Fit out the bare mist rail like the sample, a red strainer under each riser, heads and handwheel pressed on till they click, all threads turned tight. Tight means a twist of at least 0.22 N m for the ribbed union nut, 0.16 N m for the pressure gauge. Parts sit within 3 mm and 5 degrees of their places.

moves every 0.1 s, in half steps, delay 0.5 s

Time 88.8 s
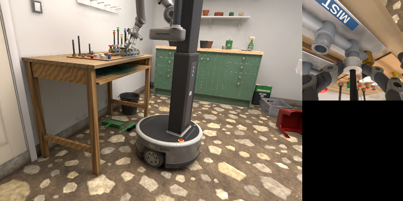C519 R444521676453587483525495403032t500471675i530596676m500526678r470595676e478379633

Rt500511497m500482494
Rt500504499m500494498
R500498500500498500500t500499500m500501500
R500498503500482500500t500498500m500502500
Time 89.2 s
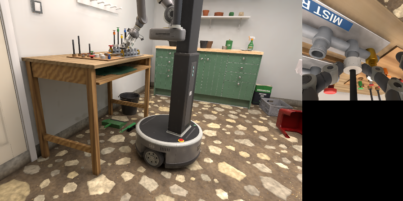C519 R444521676451587488515495401032t500471675i530595676m500526678r470595676e479378631

R500500503500460500500t500497500m500503500
R497500506500438500500
R497500506500420500500i500504498m500503500r500504498
R495500507500414500500i500514492r500514493
R494502505499412501500t500499500i500517491r500517491
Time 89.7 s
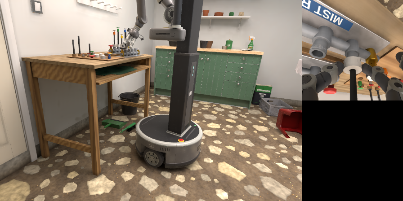C519 R444521676452587486520495402036t500469676i530595676m500528678r470595676e479379632

R494502503497412500500i500516490r500516490
R494500503499414499500t500499500i500514490r500515489
R493500501500414500500i500512491r500513490
R493500498500412500500i500509493
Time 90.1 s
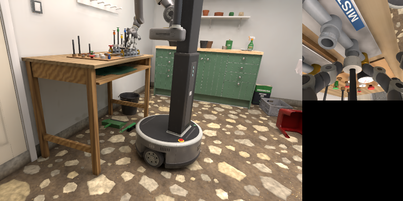C519 R444521677467587463569496428041t500467676i530599674m500531678r470600674e475383642

R493500498500414500500i500505496
R493500498500418500500r500502498
R494500497500434500500i500502499
R497502497501456499500
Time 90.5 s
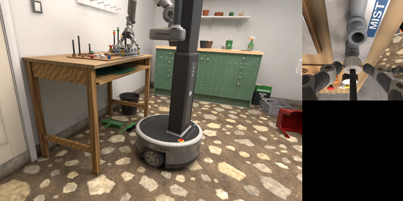C519 R443521677498586450599495488042t500467676i530619661m500532678r470620661e470390649

R499500499501478499500
hold
Ri500501499
hold
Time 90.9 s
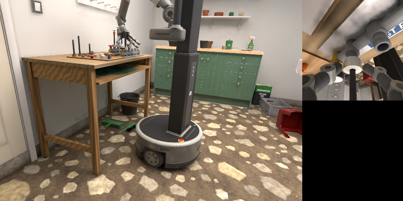C519 R442521677527586457588496547042t500466676i530624657m500532678r470624657e466394648

Rt500504500m500496500
Rm500495500
Rt500504500m500495500
Rt500501500m500497499
R500500500500504500500t500508498i500499501m500487496r500497503
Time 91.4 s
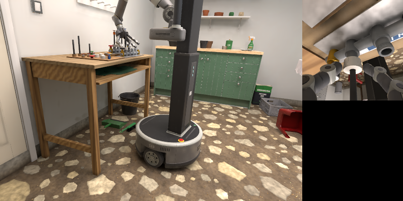C519 R442521677531587461583495555042t500466676i530623658m500532678r470624657e465394646

R501500501500520500500t500515495i500495504m500477491r500494505
R504500502499538501500t500518494i500492507m500472489r500493506
R506500503499560501500i500491507r500492506
R506500503500578500500t500518494i500492506m500472490r500492506
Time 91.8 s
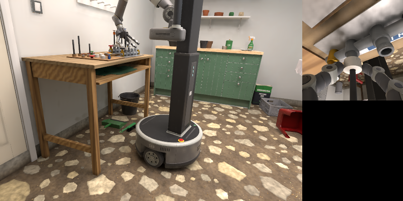C519 R442521677531587461583495555036t500469676i530623658m500528678r470624657e465394646

R507500502500586500500i500492506r500492506
R508498500500588500500i500492505r500492505e520476489
R507500499500586500500r500492505
R506500497500586500500i500497501m500473490r500492505
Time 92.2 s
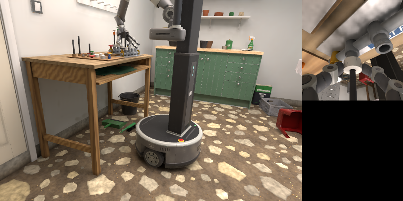C519 R443521677519586453596495529031t500471675i530616664m500526677r470618663e467393649

R506498497500586500500t500517494i500496502m500474490r500492505
R504500496500586500500t500516495i500494503r500492504
R506500495501586499500i500493504m500475491r500493503
R504498496501582499500
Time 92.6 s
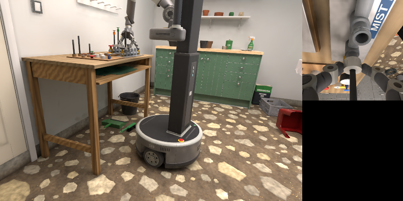C519 R443521677486586452593495463031t500472675i530606671m500526677r470608669e471388647

R502500496500566500500i500496502r500496502
R503500497500546500500
R501500499500522500500m500476491
R500500500500506500500t500515495i500498500
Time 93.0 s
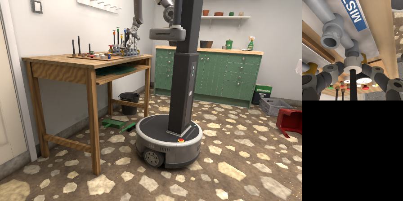C519 R444521677459586471550495413031t500472675i530601674m500526677r470598675e477381639

hold
hold
Rt500508498m500488497
R501500501500498500500t500501500i500501500m500499500
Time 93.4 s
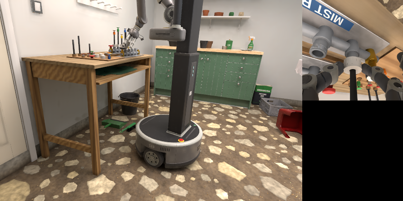C519 R444521676451586488515495401031t500472675i530597676m500526677r470594676e479378632

R500500503500482500500t500498500m500501500
R498500504500460500500t500497500m500502500
R497500506500438500500t500497500m500502500
R496500504500420500500
R494500505500412500500i500503498m500501500r500504498
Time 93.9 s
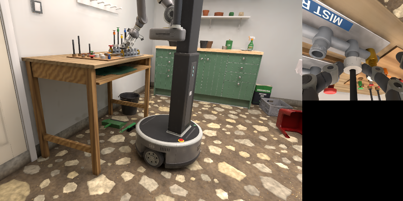C519 R444521676451586488515495401033t500471675i530595676m500527678r470594677e479378632

R494500505500412500500t500499500i500515492m500502500r500516491
R493500504500414500500t500499500i500520488r500517491
R493500501499414499500t500499500i500519488r500516490
R493502501499412499500t500499500i500514489r500514490
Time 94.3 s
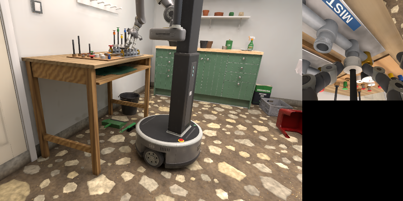C519 R444521677461587468557495418038t500468676i530596676m500530678r470594677e477382641

R493502501499412501500i500509493r500513490
R493500498500414500500i500506495
R494500497500418500500r500506496
R494500497500434500500
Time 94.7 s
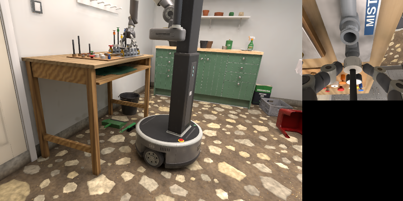C519 R443521677490587451596495471041t500467676i530614665m500531678r470611668e471388648

R497500497500456500500i500501499
R499500499500478500500
Rr500501499
hold
